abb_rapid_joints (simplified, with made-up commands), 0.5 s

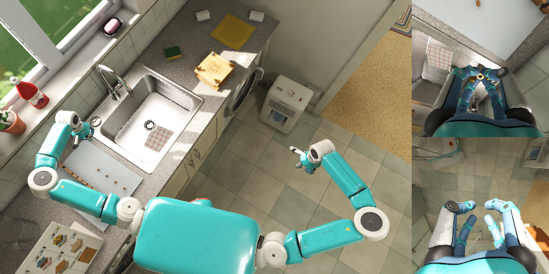R joints 115 85 -116 109 111 -73 96, 417 -383 230, 0 0 -100, 50 -86 0, 26, tips 0 -20 123, 20 0 123, 0 20 123, -20 0 123. L joints 67 107 -83 87 -72 75 139, 350 644 180, 1 1 -100, -83 56 -1, 8, tips 0 11 122, 11 0 122, 0 -11 122, -11 0 123. Torso joints 555. Base. Camera 13 -58 1438, 34 10 -93, 22 -97 -3
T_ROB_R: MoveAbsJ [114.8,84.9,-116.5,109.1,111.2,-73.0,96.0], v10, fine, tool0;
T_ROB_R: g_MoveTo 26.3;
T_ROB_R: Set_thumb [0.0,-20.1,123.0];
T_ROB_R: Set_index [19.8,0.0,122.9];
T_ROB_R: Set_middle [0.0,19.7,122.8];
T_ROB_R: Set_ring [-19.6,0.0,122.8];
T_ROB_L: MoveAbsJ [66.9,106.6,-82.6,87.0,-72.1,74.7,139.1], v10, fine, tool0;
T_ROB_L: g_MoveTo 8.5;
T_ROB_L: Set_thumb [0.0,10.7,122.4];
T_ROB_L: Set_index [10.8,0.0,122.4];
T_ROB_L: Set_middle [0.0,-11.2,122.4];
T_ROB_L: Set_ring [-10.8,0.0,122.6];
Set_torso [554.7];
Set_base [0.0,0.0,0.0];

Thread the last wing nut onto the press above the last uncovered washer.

T_ROB_R: MoveAbsJ [114.8,84.9,-116.4,109.2,111.2,-72.9,96.0], v10, fine, tool0;
T_ROB_R: g_MoveTo 26.6;
T_ROB_R: Set_thumb [0.0,-20.0,122.6];
T_ROB_R: Set_index [20.0,0.0,123.0];
T_ROB_R: Set_middle [0.0,20.0,122.9];
T_ROB_R: Set_ring [-19.8,0.0,122.9];
T_ROB_L: MoveAbsJ [76.2,109.6,-70.9,106.1,-71.5,89.7,139.2], v300, fine, tool0;
T_ROB_L: g_MoveTo 0.0;
T_ROB_L: Set_thumb [0.0,-3.9,113.3];
T_ROB_L: Set_index [-9.6,0.0,108.7];
T_ROB_L: Set_middle [0.0,10.5,108.3];
T_ROB_L: Set_ring [10.5,0.0,108.0];
Set_base [-0.1,0.0,0.0];
